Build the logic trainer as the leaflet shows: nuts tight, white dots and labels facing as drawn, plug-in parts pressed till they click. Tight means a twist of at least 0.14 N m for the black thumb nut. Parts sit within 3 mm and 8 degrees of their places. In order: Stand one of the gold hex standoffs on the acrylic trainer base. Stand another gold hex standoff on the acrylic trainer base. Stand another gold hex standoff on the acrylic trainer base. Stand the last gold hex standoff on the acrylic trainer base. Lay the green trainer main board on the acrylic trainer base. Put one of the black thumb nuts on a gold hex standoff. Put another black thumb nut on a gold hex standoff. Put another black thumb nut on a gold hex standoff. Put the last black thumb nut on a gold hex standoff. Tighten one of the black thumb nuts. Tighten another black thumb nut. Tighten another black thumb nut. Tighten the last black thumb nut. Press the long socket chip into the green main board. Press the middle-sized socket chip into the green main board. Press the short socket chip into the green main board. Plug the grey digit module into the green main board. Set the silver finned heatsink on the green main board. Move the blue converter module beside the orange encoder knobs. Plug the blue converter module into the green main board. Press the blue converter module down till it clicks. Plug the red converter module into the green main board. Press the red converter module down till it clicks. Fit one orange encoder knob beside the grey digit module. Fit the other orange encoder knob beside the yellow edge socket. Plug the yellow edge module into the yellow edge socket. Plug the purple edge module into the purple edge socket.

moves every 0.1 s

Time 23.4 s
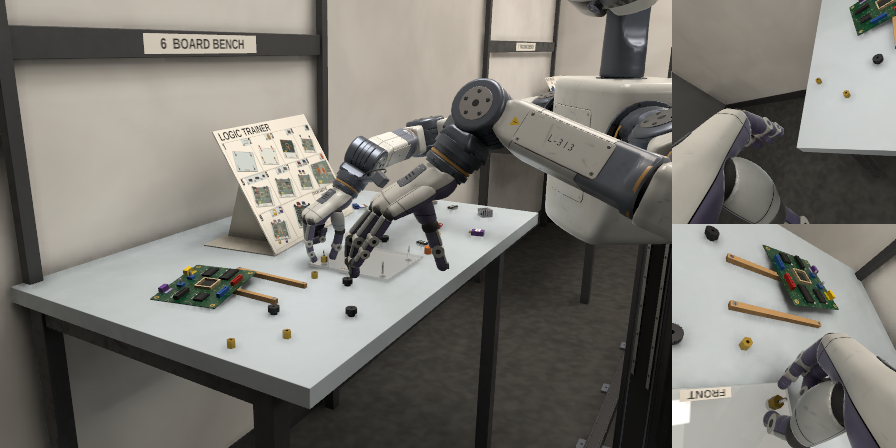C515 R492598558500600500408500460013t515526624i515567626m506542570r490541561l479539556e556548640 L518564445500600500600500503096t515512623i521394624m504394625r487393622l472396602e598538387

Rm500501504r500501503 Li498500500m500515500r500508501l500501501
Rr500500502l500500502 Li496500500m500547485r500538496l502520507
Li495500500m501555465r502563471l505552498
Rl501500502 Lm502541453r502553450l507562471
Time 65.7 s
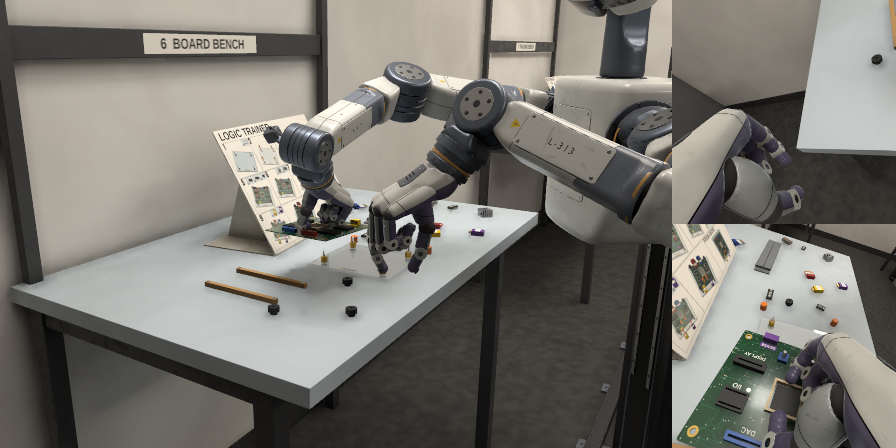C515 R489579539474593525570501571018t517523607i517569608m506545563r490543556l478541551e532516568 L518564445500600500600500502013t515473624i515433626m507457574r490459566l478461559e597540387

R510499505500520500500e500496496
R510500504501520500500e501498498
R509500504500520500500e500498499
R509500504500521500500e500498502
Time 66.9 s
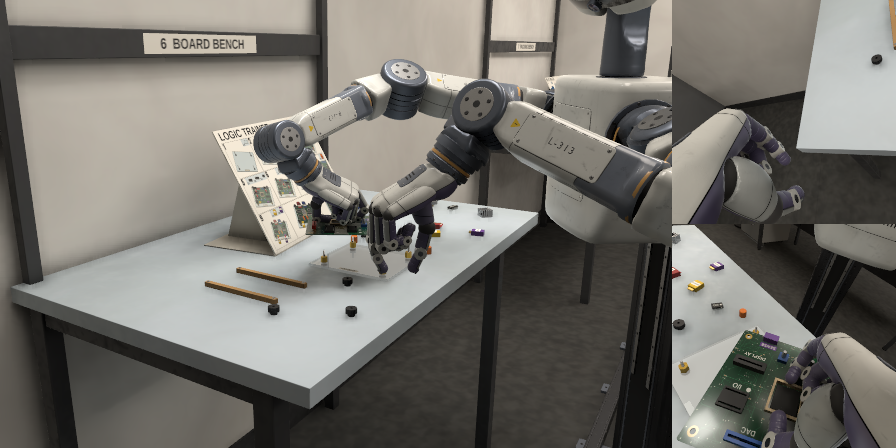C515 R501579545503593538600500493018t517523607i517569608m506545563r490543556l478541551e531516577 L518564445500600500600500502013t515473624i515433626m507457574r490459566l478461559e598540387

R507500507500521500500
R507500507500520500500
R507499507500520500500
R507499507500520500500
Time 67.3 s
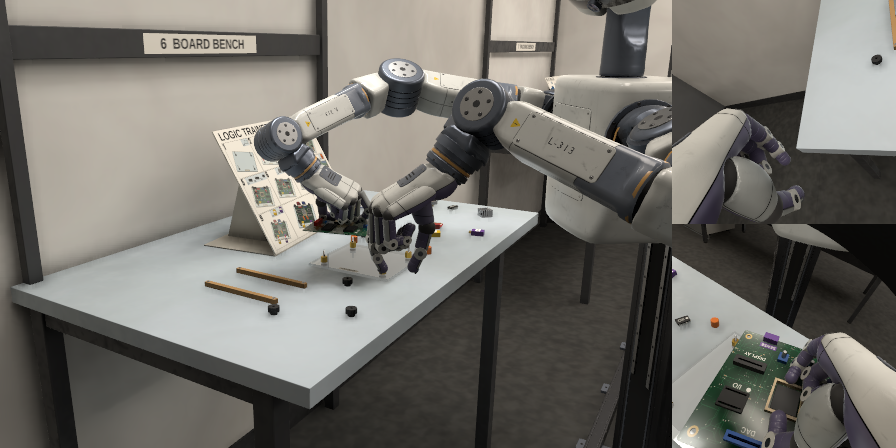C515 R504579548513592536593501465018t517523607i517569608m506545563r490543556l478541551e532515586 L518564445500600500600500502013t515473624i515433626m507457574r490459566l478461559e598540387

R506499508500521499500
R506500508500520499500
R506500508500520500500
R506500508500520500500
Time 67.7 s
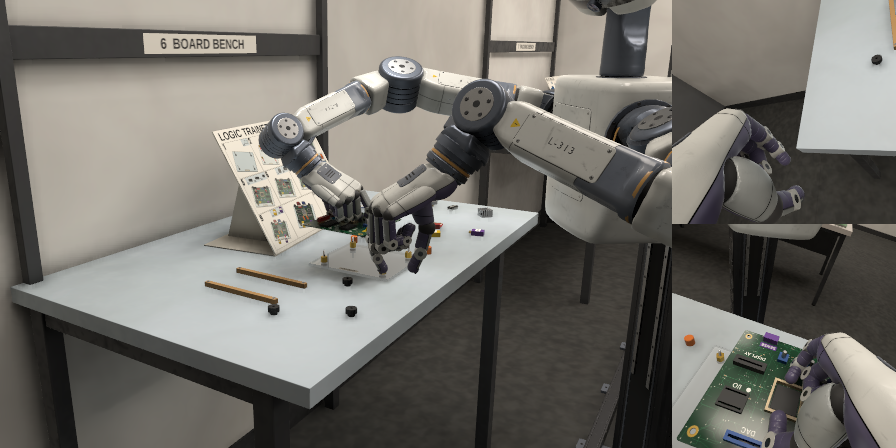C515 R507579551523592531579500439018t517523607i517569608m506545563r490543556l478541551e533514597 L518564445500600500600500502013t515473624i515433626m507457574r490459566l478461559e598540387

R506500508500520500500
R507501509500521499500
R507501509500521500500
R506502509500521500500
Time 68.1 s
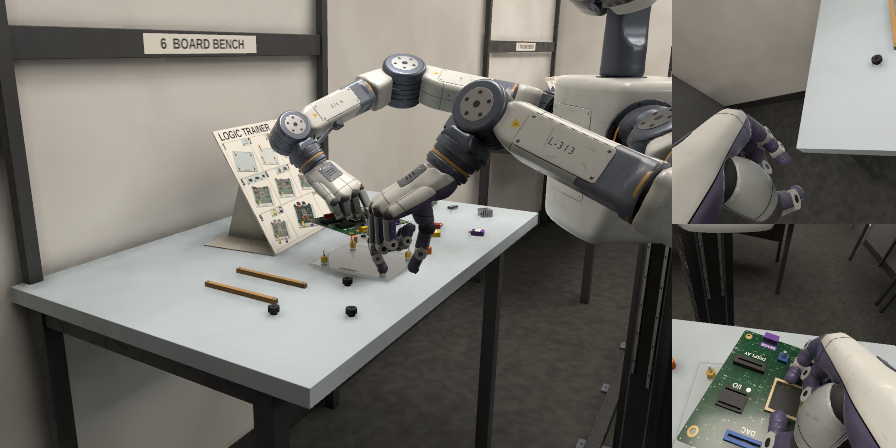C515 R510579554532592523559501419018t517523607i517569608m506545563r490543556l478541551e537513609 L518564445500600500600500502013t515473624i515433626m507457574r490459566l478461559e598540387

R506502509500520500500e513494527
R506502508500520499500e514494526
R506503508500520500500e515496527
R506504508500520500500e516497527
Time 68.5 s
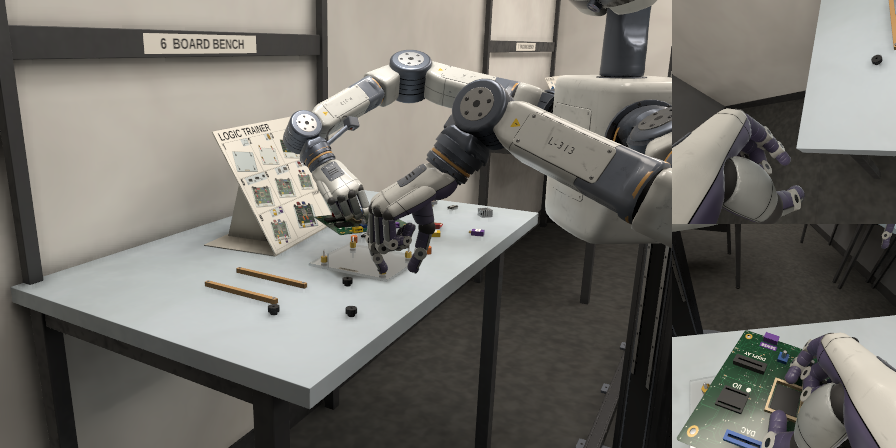C515 R512580557538592514533501406018t517523607i517569608m506545563r490543556l478541551e542511620 L518564445500600500600500502013t515473624i515433626m507457574r490459566l478461559e598540387

R506505509500521500500
R505506508499521499500e518506529
R505507507499520500500e519509529
R504508506500520500500
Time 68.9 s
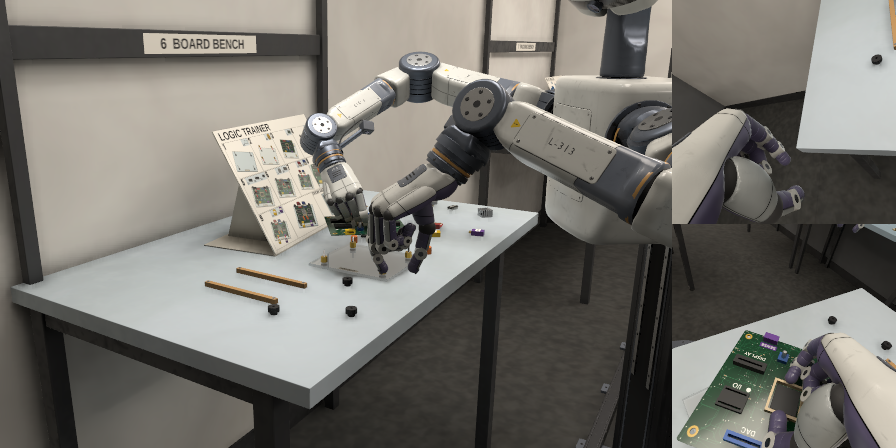C515 R515583560540591502505500400018t517523607i517569608m506545563r490543556l478541551e549512632 L518564445500600500600500502013t515473624i515433626m507457574r490459566l478461559e598540387

R504509505500520500500
R504510505500520500500e518507522
R503510504500521500500e518511522
R502511504500521500500e518506519
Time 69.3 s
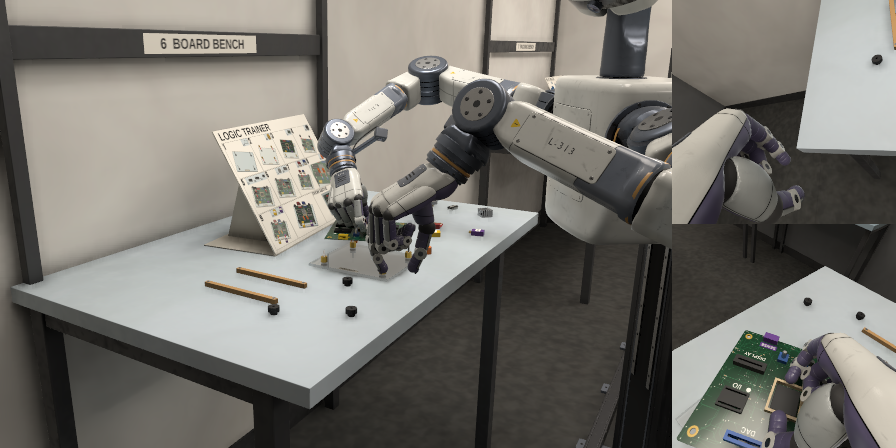C515 R516587562540591491476501403018t517523607i517569608m506545563r490543556l478541551e556514641 L518564445500600500600500502013t515473624i515433626m507457574r490459566l478461559e598540387

R501510502499520500500
R501510502499519500500
R501510501500515500500
R501513501500511500500
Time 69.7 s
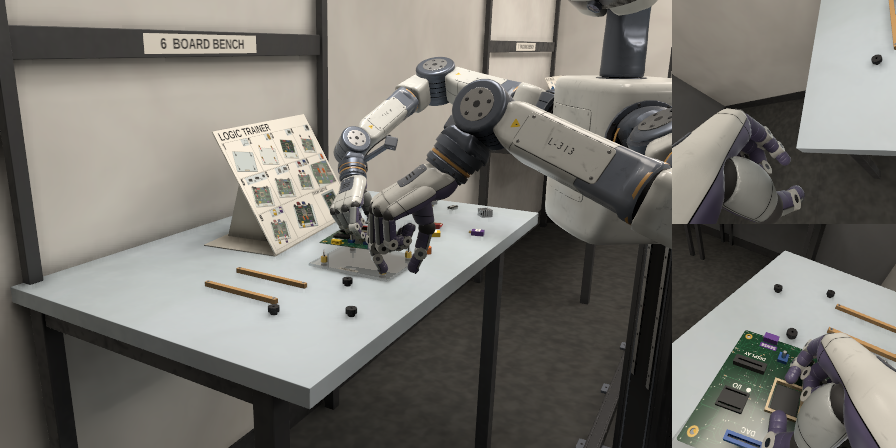C515 R516591562536591480452500413018t517523607i517569608m506545563r490543556l478541551e562515646 L518564445500600500600500502013t515473624i515433626m507457574r490459566l478461559e597540387

R500510500500506500500
hold
hold
hold
hold
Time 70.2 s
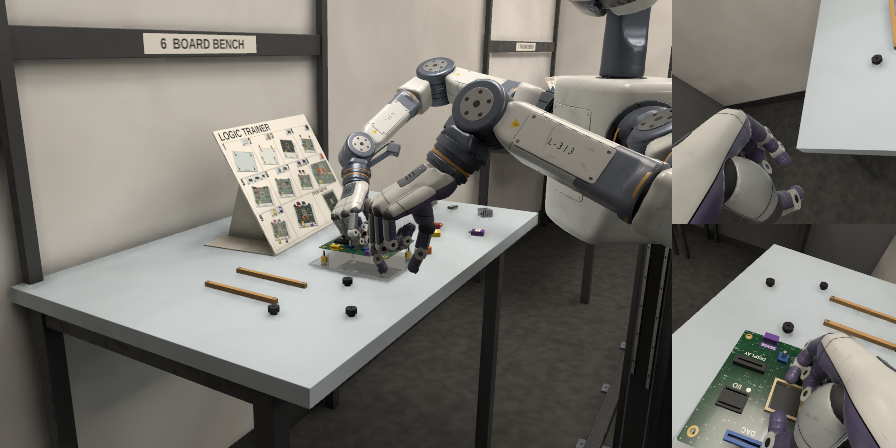C515 R516594562535591478447500415018t517523607i517569608m506545563r490543556l478541551e562515646 L518564445500600500600500502013t515473624i515433626m507457574r490459566l478461559e597540387

R500501501500502501500
R500503501
R500503501500503502500
R500503500
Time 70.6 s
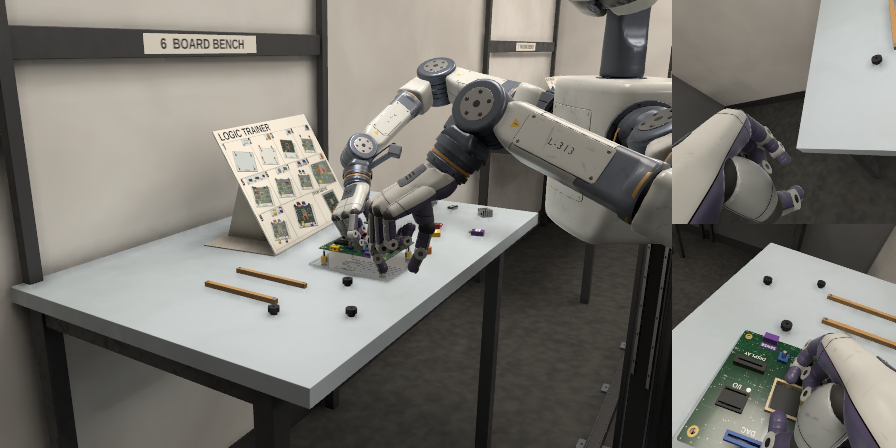C515 R516595562533592477445499417018t517523607i517569608m506545563r490543556l478541551e563515647 L518564445500600500600500502013t515473624i515433626m507457574r490459566l478461559e597540387

R500504500
R500505500
R500505500
R500505500
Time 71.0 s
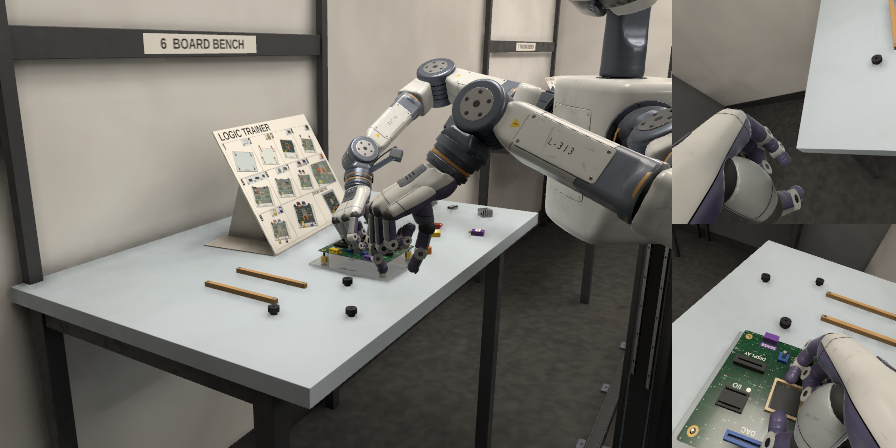C515 R516597562532592477444499417018t517523607i517569609m506545563r490543556l478541551e562516647 L518564445500600500600500502013t515473624i515433626m507457574r490459566l478461559e597540387

R500505500
R500504500
R500504500
R500504500
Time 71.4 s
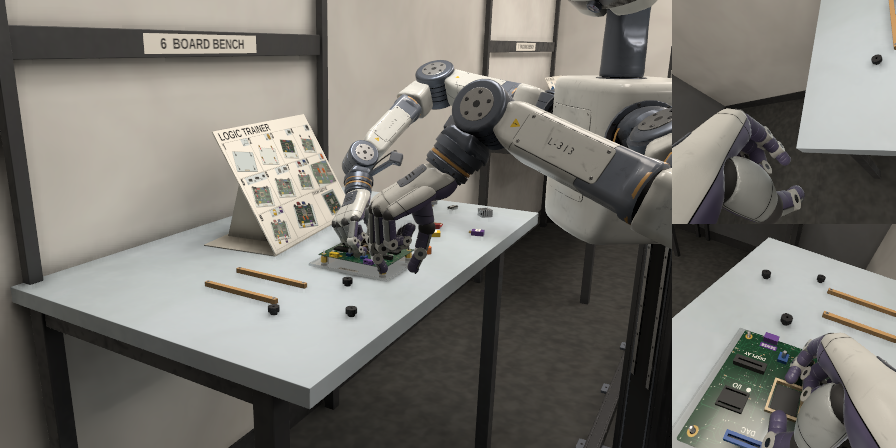C515 R516599562532592477444499417018t517523607i517569609m506545563r490543556l478541551e562517646 L518564445500600500600500502013t515473624i515433626m507457574r490459566l478461559e597540387

R500503500500501500500
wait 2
Rt500506498i502491497
Rt500502499i501497499
Rt500499500i500501500
Rt499496501i499504500
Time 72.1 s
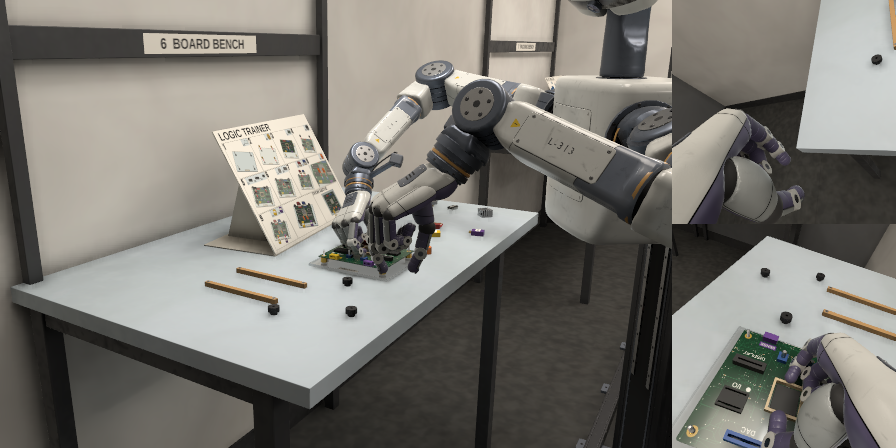C515 R516599562532592477443499418019t517522607i517570609m506545563r490543556l478541551e562517646 L518564445500600500600500502013t515473624i515433626m507457574r490459566l478461559e597540387

Rt498494501i499507500m500500501r500500501
Rt498492500i498509499m500499505r500499502l501498503
Rt499495500i499505499m500498507r500498506l501498505
Rt498496500m500499507r500499504
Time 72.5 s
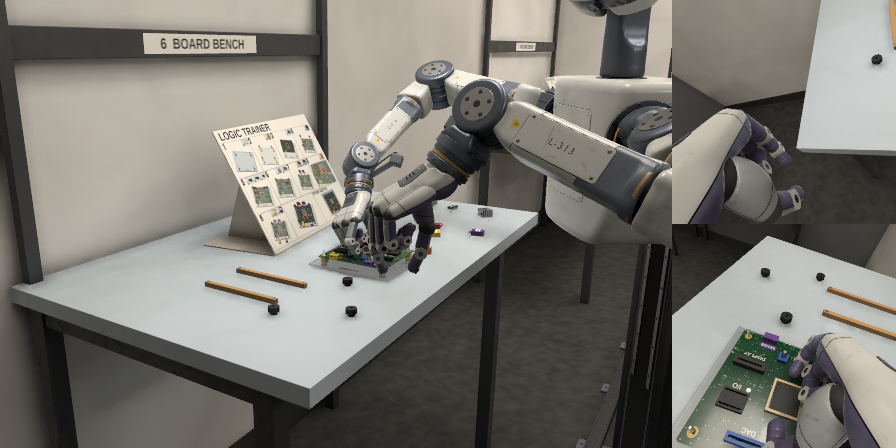C515 R516599562532592477443499418030t516516607i516578608m506543569r490541560l479539555e562517646 L518564445500600500600500502013t515473624i515433626m507457574r490459566l478461559e597540387

Rt499498500m500500506r500497504
Rt499498500r500498503l500500502
Rr500499503
Rl500500502
Rm500500501r500500502
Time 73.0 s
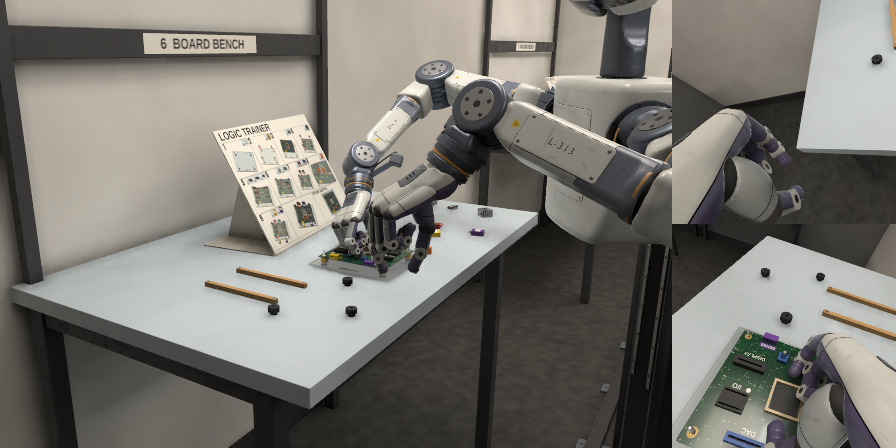C515 R516599562532592477443499418031t516515607i516578608m506543574r490539565l478539558e562517646 L518564445500600500600500502013t515473624i515433626m507457574r490459566l478461559e597540387

Rr500501502l501500502
R500496500
R500488500
R500476500t500502499
R501467500
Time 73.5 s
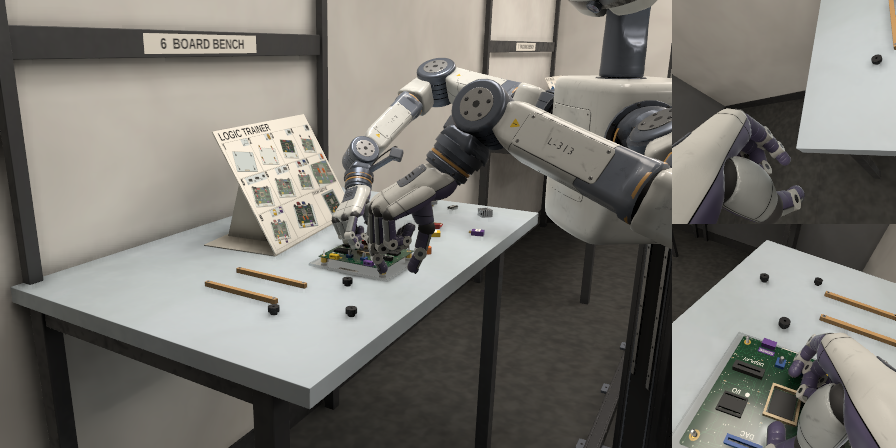C515 R516595562532592477443499418031t515514607i516578608m506543574r490540566l479539560e563515647 L518564445500600500600500502013t515473624i515433626m507457574r490459566l478461559e597540387

R500461500
R500461500t501501500
R500466500
R500473500
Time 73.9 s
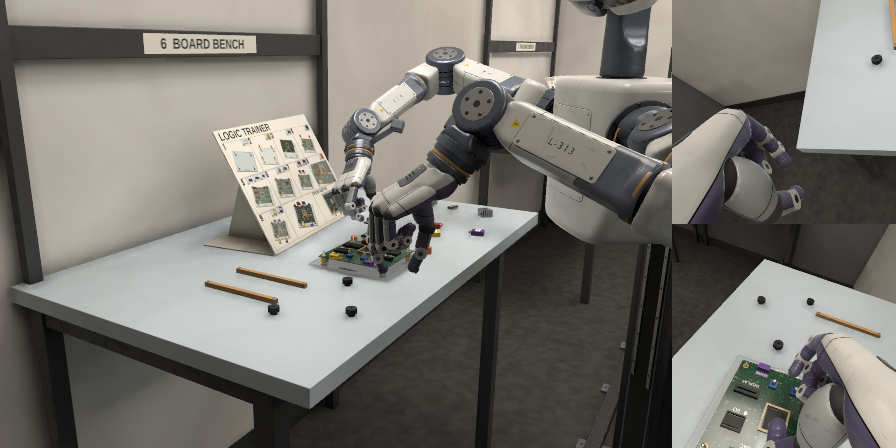C515 R516580562532592477443499418029t516516607i516578608m506543574r490540566l479539560e567508648 L518564445500600500600500502013t515473624i515433626m507457574r490459566l478461559e597540387

R500483500
hold
hold
R500500500
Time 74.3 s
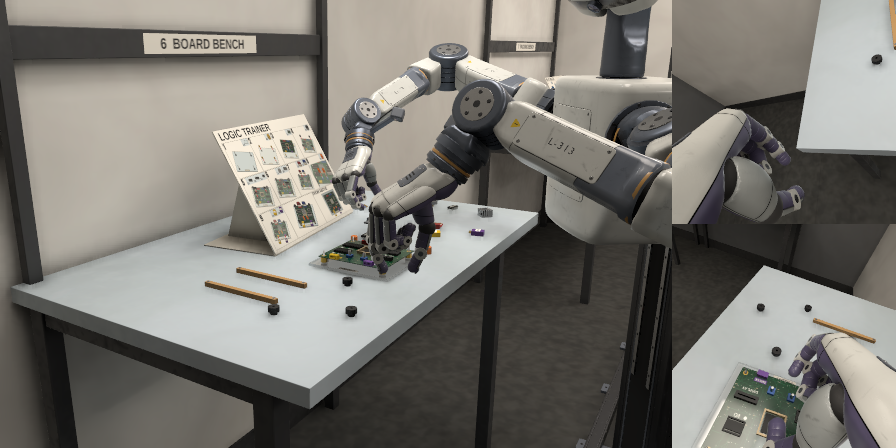C515 R516575562532592477443499418029t516517607i516578608m506543574r490540566l479539560e569506648 L518564445500600500600500502013t515473624i515433626m507457574r490459566l478461559e597540387

hold
hold
R499498497499500501500
R497495492496500503500
R495490485491500505500
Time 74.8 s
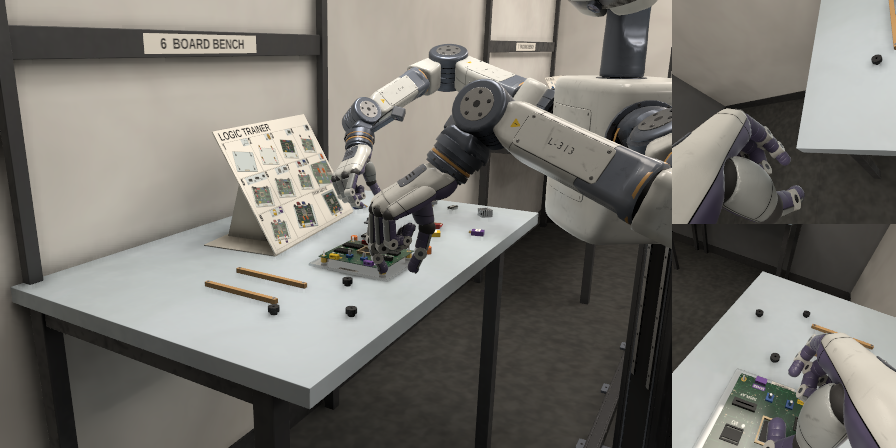C515 R515574560530592473443495418029t516517607i516578608m506543574r490540566l479539560e568507648 L518564445500600500600500502013t515473624i515433626m507457574r490459566l478461559e597540387

R493484479487501507500e500509503
R490477474483502510500e500512504
R486470473480504513500e501514505
R482465475478508515500e503518507
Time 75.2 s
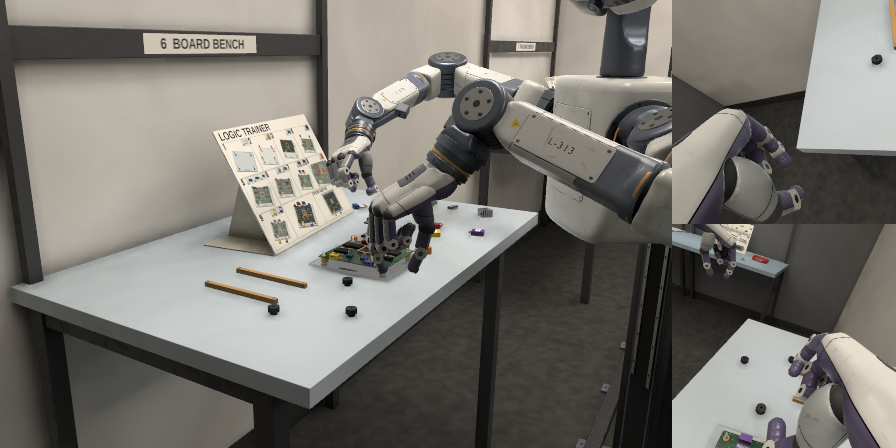C515 R510563549515586451443467425029t516517607i516578608m506543574r490540566l479539560e568511650 L518564445500600500600500502013t515473624i515433626m507457574r490459566l478461559e597540387

R478459480477512516500e504520507
R474456487478516516500e506521508
R470456498480520515500e507522508
R468459509484524513500
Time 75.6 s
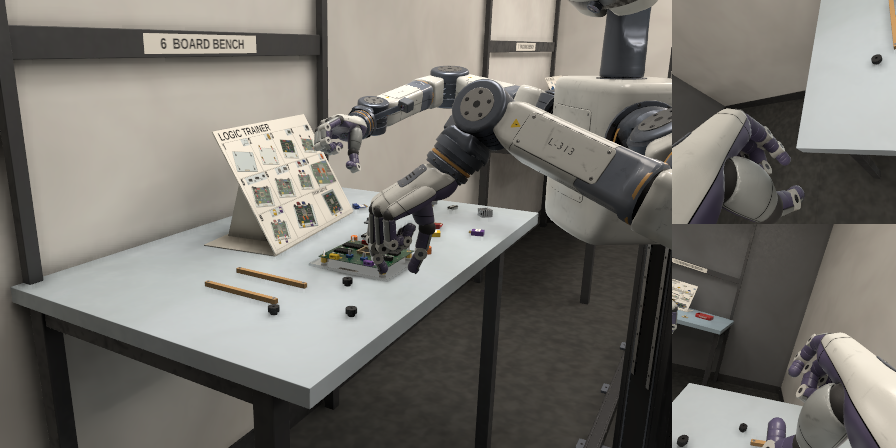C515 R498545544484568428439436453029t516517607i516578608m506543574r490540566l479539560e570519653 L518564445500600500600500502013t515473624i515433626m507457574r490459566l478461559e597540387

R468465522488528510500
R470475534492530506500e514526511
R475487543498531501500e515525510
R482501548503530495500e515522509
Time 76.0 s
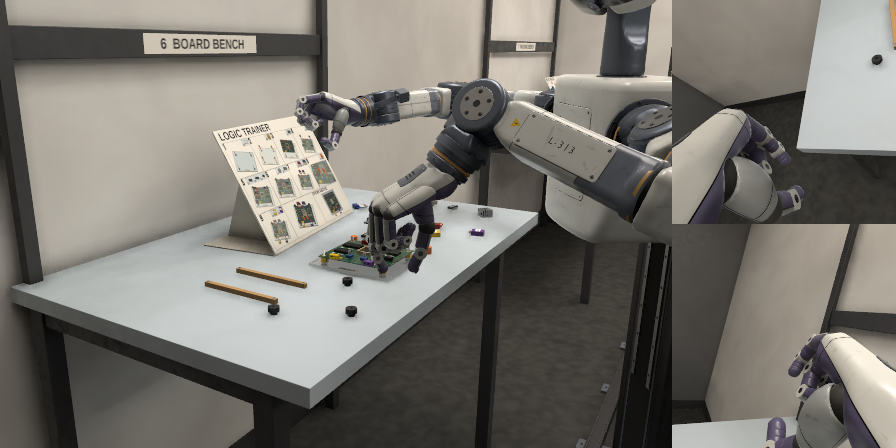C515 R485536558451561438431429486029t516517607i516578608m506543574r490540566l479539560e575527657 L518564445500600500600500502013t515473624i515433626m507457574r490459566l478461559e598540387

R491512548507527490500e515518507 Le500503500
R499520548510524485500e515514507
R508526545512520482500e514512506 Le500500500
R517529541513516480500e513511505
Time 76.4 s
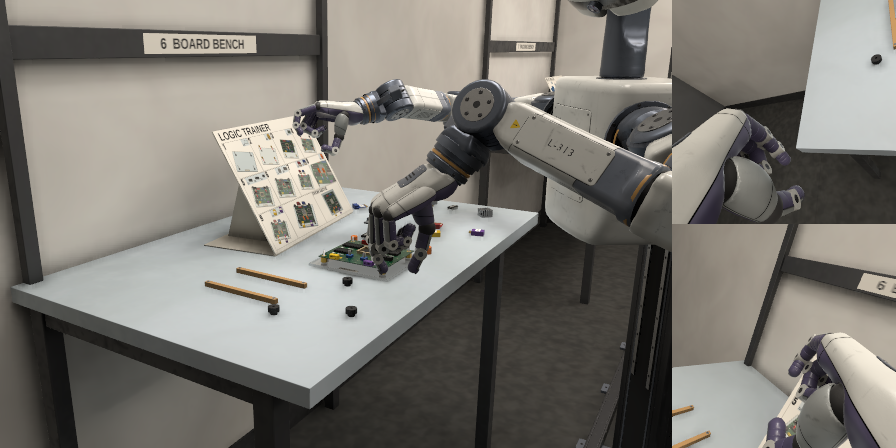C515 R486545579450579464415447501029t516517607i516578608m506543574r490540566l479539560e582534660 L518564445500600500600500502013t515473624i515433626m507457574r490459566l478461559e597541387

R524530537514512478500e513509504 Le501497499
R530528531514508478500e510507503
R534525527514504478500e510506503
R536523523513502479500e511504504
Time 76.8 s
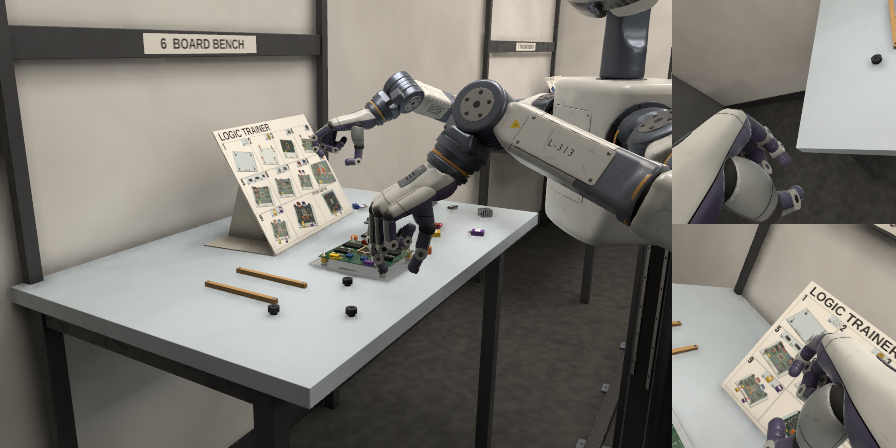C515 R499557592474595485404474502029t516517607i516578608m506543574r490540566l479539560e587537661 L518564445500600500600500502013t515473624i515433626m507457574r490459566l478461559e597541387

R534518519511500481500e508502502
R531514516510499483500e505502501
R526511512508498486500e504503501
R520507509506498489500e503501501
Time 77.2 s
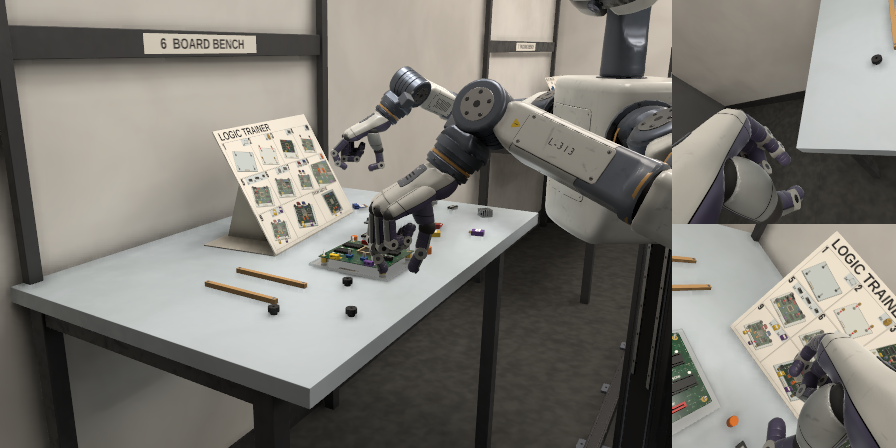C515 R512563599495600498400495499029t516517607i516578608m506543574r490540566l479539560e590538662 L518564445500600500600500502013t515473624i515433626m507457574r490459566l478461559e597541387

R513504506504498493500e503500501
R507502503e500501499
Re501500500
R500500499500500499500
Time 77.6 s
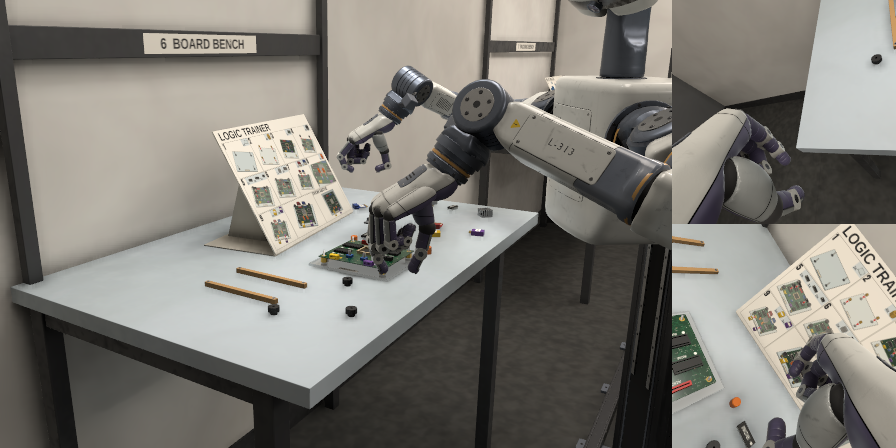C515 R515564600500600500400500498029t516517607i516578608m506543574r490540566l479539560e591538663 L518564445500600500600500502013t515473624i515433626m507457574r490459566l478461559e597541387

hold
hold
L498505510500501500500t500504500i500497500
L495512521500503500500
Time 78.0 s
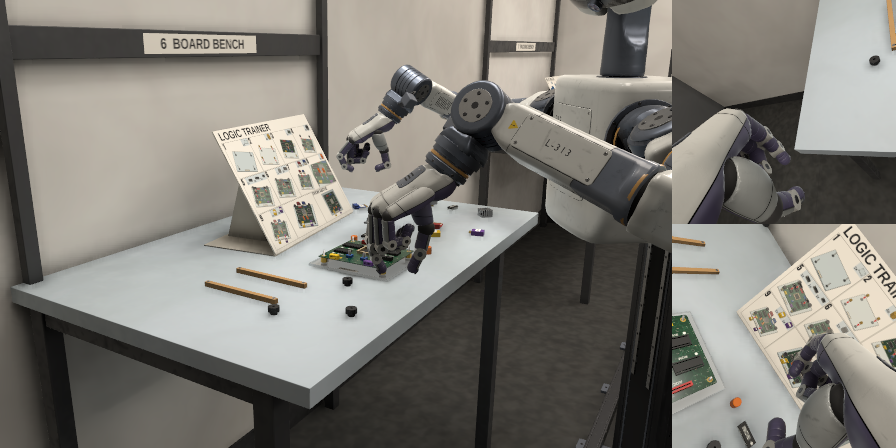C515 R515564600500600500400500497029t516517607i516578608m506543574r490540566l479539560e591538663 L518565448500600500600500501016t515475624i516431626m507457574r490459566l478461559e596541387

L492520534500509500500
R499501501 L490525542500515500500
L490526546500518500500
L490527547500520500500
